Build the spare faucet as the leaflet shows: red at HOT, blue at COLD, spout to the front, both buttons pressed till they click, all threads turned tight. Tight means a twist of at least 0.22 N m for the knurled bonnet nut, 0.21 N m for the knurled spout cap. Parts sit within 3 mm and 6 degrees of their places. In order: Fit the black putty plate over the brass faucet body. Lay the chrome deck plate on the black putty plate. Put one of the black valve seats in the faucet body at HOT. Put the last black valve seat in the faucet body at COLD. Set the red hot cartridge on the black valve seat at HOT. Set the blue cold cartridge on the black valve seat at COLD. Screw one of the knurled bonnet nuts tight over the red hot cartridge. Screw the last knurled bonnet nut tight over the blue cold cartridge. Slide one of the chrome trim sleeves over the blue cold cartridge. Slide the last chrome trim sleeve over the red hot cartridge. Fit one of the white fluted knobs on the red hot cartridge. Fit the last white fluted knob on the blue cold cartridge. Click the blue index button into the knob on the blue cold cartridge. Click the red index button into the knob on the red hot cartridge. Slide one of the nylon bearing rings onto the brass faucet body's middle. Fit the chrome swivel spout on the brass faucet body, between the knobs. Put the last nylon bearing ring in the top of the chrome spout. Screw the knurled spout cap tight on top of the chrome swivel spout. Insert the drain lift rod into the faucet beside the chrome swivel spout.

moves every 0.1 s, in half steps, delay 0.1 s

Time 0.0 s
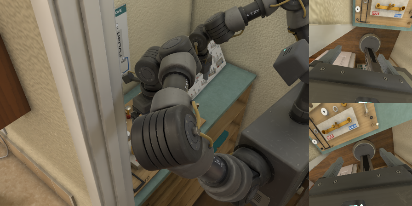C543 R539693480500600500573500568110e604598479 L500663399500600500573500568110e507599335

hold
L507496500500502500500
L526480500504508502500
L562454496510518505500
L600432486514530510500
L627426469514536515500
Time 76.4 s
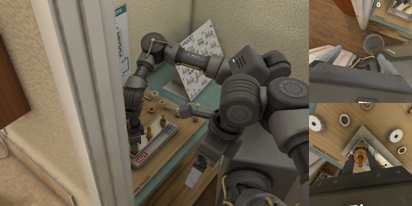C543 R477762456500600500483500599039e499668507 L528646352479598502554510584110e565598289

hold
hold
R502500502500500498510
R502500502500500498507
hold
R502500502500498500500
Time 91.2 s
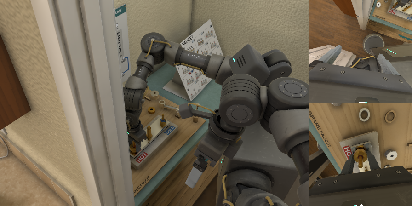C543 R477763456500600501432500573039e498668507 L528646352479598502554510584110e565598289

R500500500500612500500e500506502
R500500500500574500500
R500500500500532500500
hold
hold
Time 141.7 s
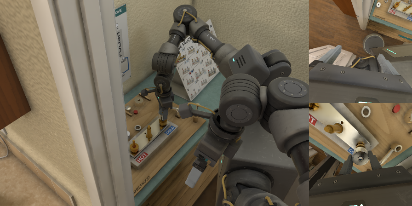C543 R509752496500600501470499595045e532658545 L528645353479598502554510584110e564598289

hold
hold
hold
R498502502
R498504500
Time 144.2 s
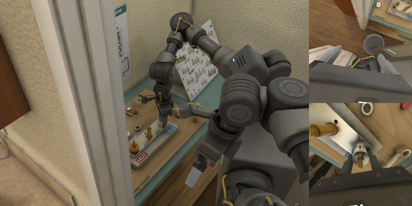C543 R509762496500600501470499595045e529666545 L528645352479598502554510584110e564598289

hold
R500502500
hold
hold
R500502500500500500513
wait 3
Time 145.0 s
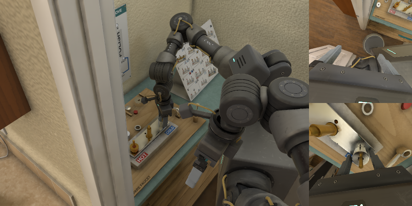C543 R509763496500600501470500595058e529666545 L528646352479598502554510584110e564598289

hold
hold
R500482500
R500460500e506464498
R500434500
R496420506500500498504
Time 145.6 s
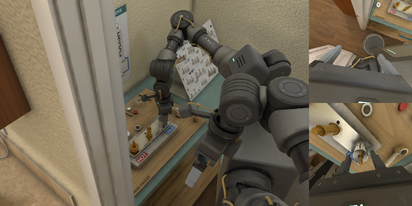C543 R508758496500600501470499595058e530663545 L528645353479598502554510584110e564598289

R476430535
R457454564500498500504
R442478585500496500500
R439492593500496500500
R439506593500496500500e514506509
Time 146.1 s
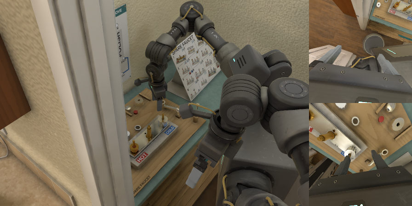C543 R500745508501600500469500595064e538655549 L528645352479598502554510584110e564598289

R439512589500496500500e504506504
R439522587502494502500e492512498
R442532585502494502500e484518495
R446546581
R450554574500496500500
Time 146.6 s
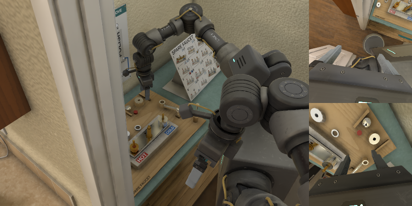C543 R485750530501600500465500594064e538658550 L528645352479598502554510584110e565598289

R461564556
R474562539502498502500
R485556521502498502500
R493544510
R498528502
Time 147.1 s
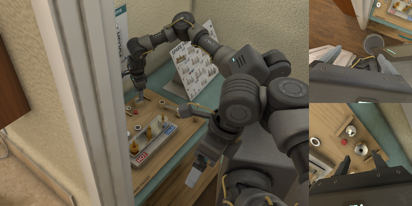C543 R478764541501600500462501593064e532666547 L528646352479598502554510584110e564598289

hold
hold
hold
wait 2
R500512502
R498524502
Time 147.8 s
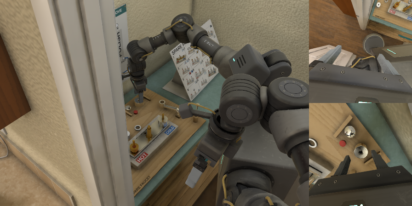C543 R478767541500600500462500593064e531668547 L528645352479598502554510584110e564598289

R500534500
R498536500
R500532500
R500524500
R500512500
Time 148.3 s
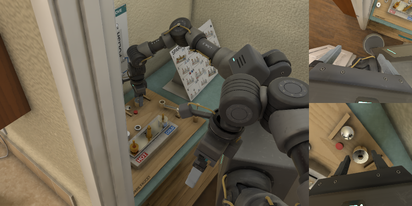C543 R477774542501600500462500593064e530673546 L528645352479598502554510584110e564598289

hold
hold
R500500500500500500472
hold
hold
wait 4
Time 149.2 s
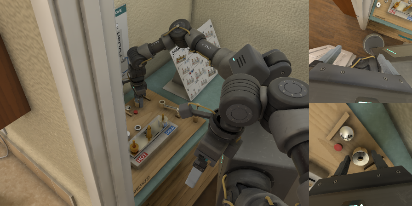C543 R477776542500600500462500593064e529674546 L528645352479598502554510584110e564598289

hold
hold
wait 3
R500480498
R500458494e506470502
R499434478e508454502
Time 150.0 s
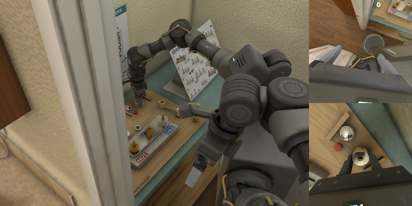C543 R477775542500600500462500593045e530674546 L528646352479598502554510584110e564598289

R500422458e504452498
R499418434e500450494
R500426416
R499438402
R499446396
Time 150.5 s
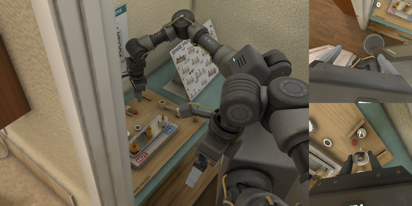C543 R477757530500600500463500593045e531662546 L528645352479598502554510584110e564598289

R500454392
R500460390e462468460
R500466388
R498470386e453464444
R500476384e449464433
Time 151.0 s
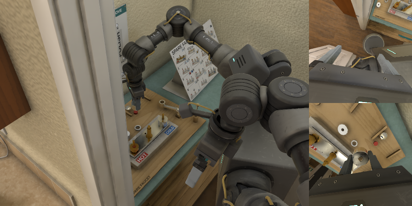C543 R477746503500600500463500593045e523655537 L528645352479598502554510584110e564598289

R500480384e450468429
R500486384
R500490384
R500498386
R500508392
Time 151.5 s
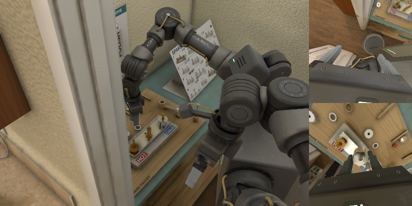C543 R477741474500600500463500593045e510649520 L528645352479598502554510584110e565598289

R498526416e459516434
R499542444e468524450
R501548476
R500544494
R500528502
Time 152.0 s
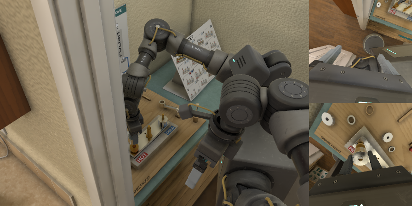C543 R477748456501600500462500593045e501653506 L528646352479598502554510584110e564598289

hold
hold
hold
hold
R500500502
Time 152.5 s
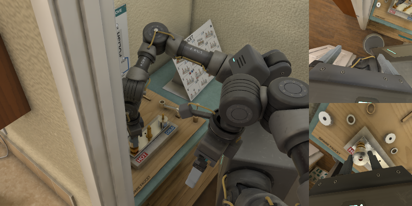C543 R477752456500600500462500593045e500656506 L528646352479598502554510584110e564598289

R500504502
R498508502
R498512500
R500512500
R500512500
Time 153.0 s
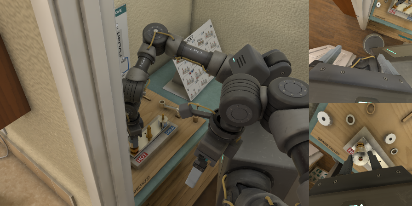C543 R476753456500600500463500593045e500657506 L528645352479598502554510584110e564598289

R500512500
R500512500
R502512500
R500512500
R500512500
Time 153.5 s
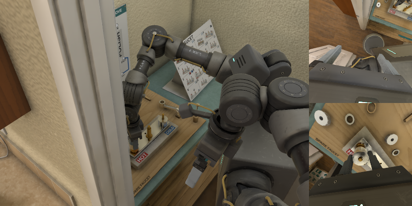C543 R476756456500600500462500593045e499659506 L528645352479598502554510584110e564598289

R500512500
R500512500
R500512500
R500512500
R500512500
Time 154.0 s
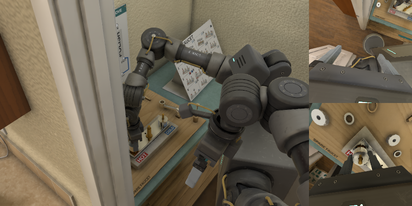C543 R476759456500600500462500593045e499662506 L528645352479598502554510584110e564598289

R500512500
R500510500
R500508500
R500506500
R500504500
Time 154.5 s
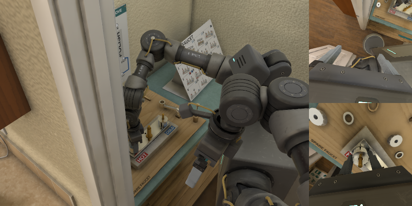C543 R476762456500600500462500593045e498664505 L528645352479598502554510584110e564598289

hold
hold
R500500500500500500513
hold
hold
hold
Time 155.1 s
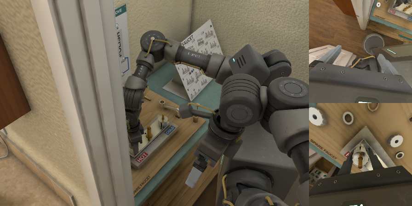C543 R476763456500600500462500593056e498664505 L528645352479598502554510584110e564598289

hold
hold
R502480500
R498458496500498500500
R480450467496490504500e497464476
R461458434492480508503e488472455
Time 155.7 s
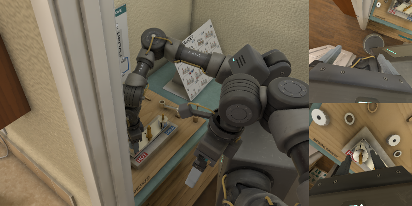C543 R476758456500600500461500592058e499662506 L528645352479598502554510584110e564598289

R449476405489468511500e481488441
R441494395487460515500e479502437
R441514393485456517500
R441528397485456519500
R452544415489462517500
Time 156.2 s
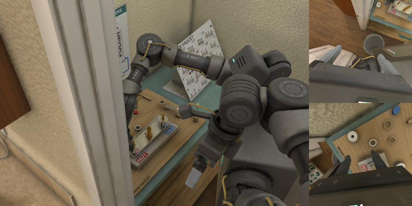C543 R463755432491599488435503576061e494660492 L528646352479598502554510584110e565598289

R465556438491472516500
R480556463493482512500
R491548484496488508500e496530492
R496530496e498516496
hold
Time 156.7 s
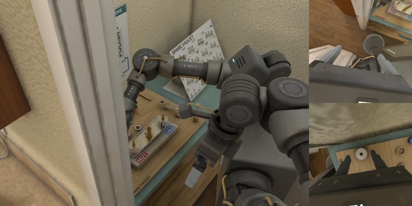C543 R456767420485597480421500562061e491670483 L528646352479598502554510583110e565598289

hold
hold
hold
R500510500
R500522498
R500532498
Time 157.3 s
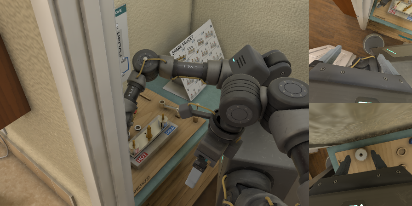C543 R456768420484597480421500562061e491671483 L528646352479598502554510584110e564598289

R500532500
R500530500
R500522500
R500512500
hold
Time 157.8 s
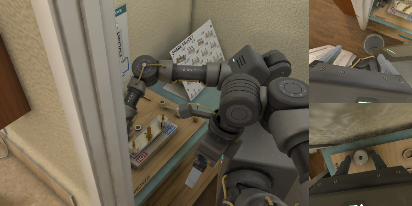C543 R456776420485597480421500562061e491677482 L528646352479598502554510584110e564598289

hold
R500500500500500502470
hold
R500500500500500500500
hold
hold
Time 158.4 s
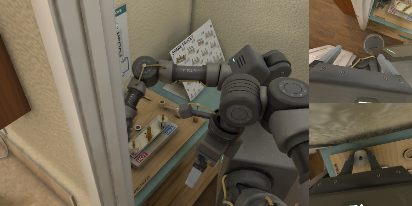C543 R456776420484597480421500562040e491678482 L528646352479598502554510584110e564598289

hold
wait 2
R502480500
R502458502
R503430510
R511414521e509432528
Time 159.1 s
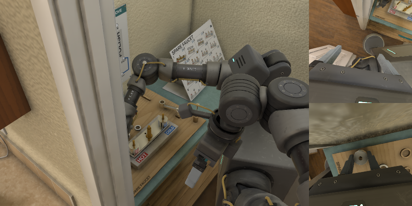C543 R456771420484597480421500562039e491675483 L528646352479598502554510584110e564598289

R520406535e516420545
R529406552
R537418568
R544432578
R550448587
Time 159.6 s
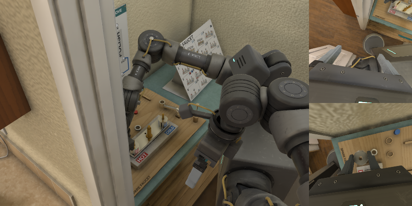C543 R463749432483597480421499562039e496658495 L528646352479598502554510584110e564598289

R551464591e547466591
R550482587e548478585
R544496574
R531510556
R520518537
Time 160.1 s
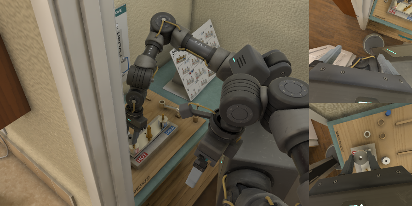C543 R474743452484597480421500562039e507651516 L528645352479598502554510583110e564598289

R509518518
hold
hold
hold
hold
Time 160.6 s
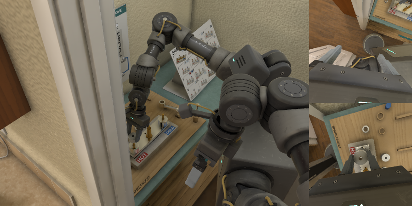C543 R476746455484597480421500562039e509653521 L528646352479598502554510584110e564598289

R500502500
R502506500
R502510500
R502510500
R500508500
R500506500
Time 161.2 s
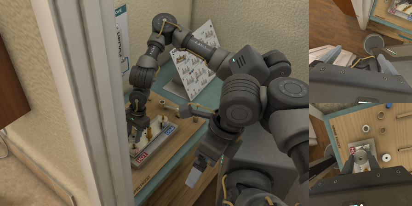C543 R476747455484597480421500562039e509654521 L528646352479598502554510584110e564598289

R500506500
R500510500
R500512500
R500512500
R500512500
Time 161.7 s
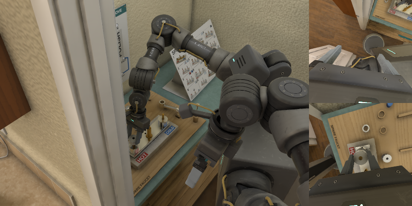C543 R476749455484597480422500562039e508656521 L528646352479598502554510584110e565598289

R502512500
R502512500
R500512500
R500512502
R500512500
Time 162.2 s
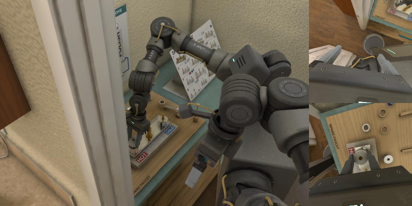C543 R476753455484597480421500562039e507659521 L528646352479598502554510584110e565598289

R502510500
R502510500
R500506500
R500506502
hold
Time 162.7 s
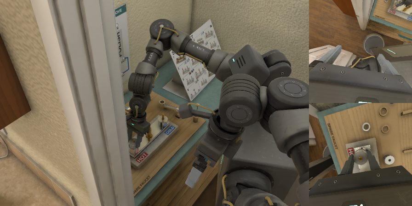C543 R476755455484597480421500562039e507661521 L528646352479598502554510584110e564598289

hold
hold
R502500500502500500514
hold
R500500500500500500500
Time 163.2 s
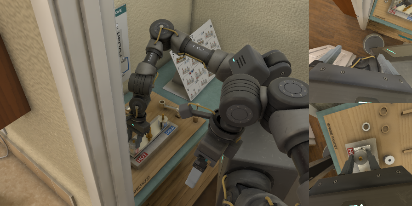C543 R476755455484597480421499562039e507661521 L528646352479598502554510584110e564598289

hold
R500500500
hold
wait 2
R500480500e504478500
R498458506502500500503
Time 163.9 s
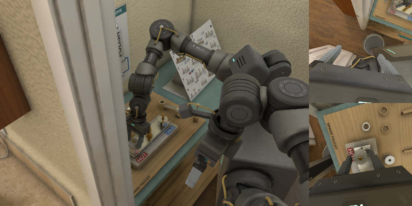C543 R476756455484597480421500562053e507661521 L528646352479598502554510584110e564598289

R488446531506500496500
R477456559508500492505
R464484586513500489500
R459516598515500487500
R461548596517500487500e490516493
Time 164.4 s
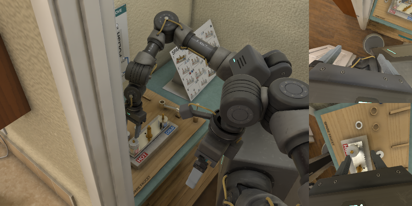C543 R472746465488598485421499562060e511653523 L528646352479598502554510584110e564598289

R466568584517500487500e479528481
R475576561515500489500
R484574541512500491500
R493564522508500494500
R497550510506500498500
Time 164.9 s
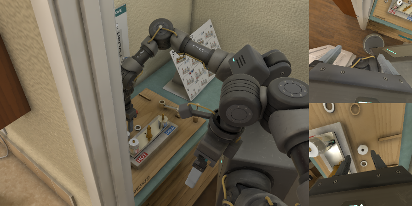C543 R464762484499600497421501562060e506661520 L528646352479598502554510584110e564598289

R500528504
R500510500
R500500500
hold
hold
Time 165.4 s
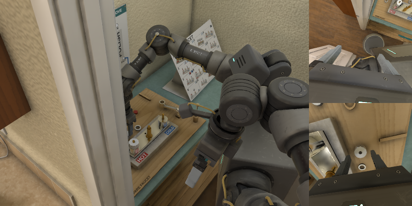C543 R464768485500600500421500562060e504665518 L528645352479598502554510584110e564598289

R500510500
R500522500
R500532500
R500534500
R500528500
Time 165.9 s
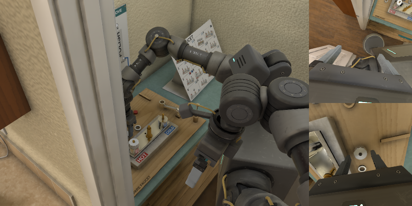C543 R464772485500600500421500562060e504668518 L528645352479598502554510584110e564598289

R500522500
R500510500
hold
hold
R500500500
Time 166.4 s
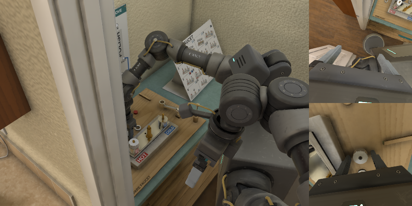C543 R464777485500600500421500562060e503671517 L528645352479598502554510584110e564598289

R500500500500500500471
hold
hold
hold
hold
hold
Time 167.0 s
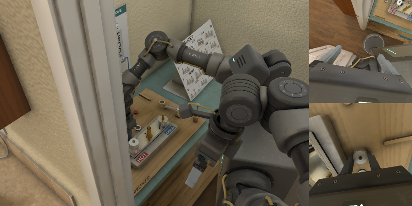C543 R464777485500600500421500562040e503671517 L528645352479598502554510584110e564598289

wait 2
R502480500
R504456500e506462504
R516430505
R534416508
R555412513
R573414518
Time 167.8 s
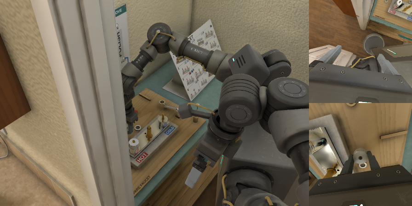C543 R467765486499600500421499562040e507662521 L528646352479598502554510584110e564597289

R589426523e559440553
R597438523
R605450523
R607460523
R599474523
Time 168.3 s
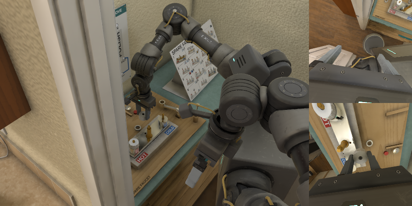C543 R489747491499600500421499562040e522649534 L528646352479598502554510584110e564598289

R585488520
R565504515e535500526
R544516510
R522514505
hold
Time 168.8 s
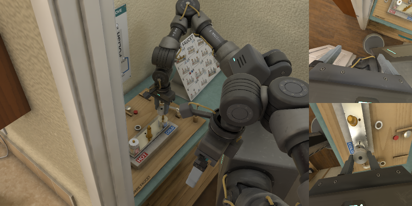C543 R508745496499600500421500562040e533648543 L528645352479598502554510584110e564598289

hold
hold
R500502500
R500506500
R500510500
R500510500
